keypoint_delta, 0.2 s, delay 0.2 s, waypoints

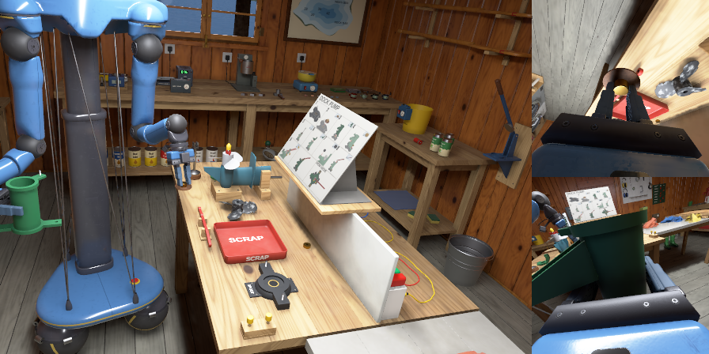R -685 683 1156, 100 1 0, 0 0 -100, 77. L -241 689 1445, 21 94 -27, 80 0 60, 24. Base. Camera 1623, 4 40 91, 99 -11 0

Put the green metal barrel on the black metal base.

R500497500499497493501498513 L499499503482500484520500513 B575502502
